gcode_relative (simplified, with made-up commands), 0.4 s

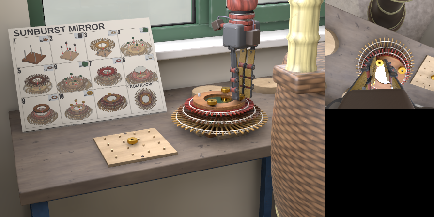R 417 97 110, -1 0 -100, -48 88 0, 23. Camera -647 569 474, 92 -23 -33, -25 -97 -3

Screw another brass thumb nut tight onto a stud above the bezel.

G91 G1 X0.7 Y-0.4 Z-0.9 A0.1 B-0.5 C2.4 S38.6
